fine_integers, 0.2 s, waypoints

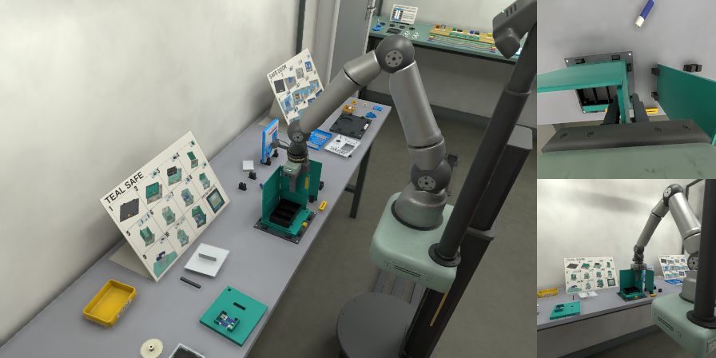R 450 69 110, 0 0 -100, -1 -100 0, 20. Camera 50 1105 989, 35 -71 -61, -89 -46 3
44966,6855,11022,-31415,186,38,2023

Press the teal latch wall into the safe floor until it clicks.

44965,6854,11322,-31414,182,30,2023
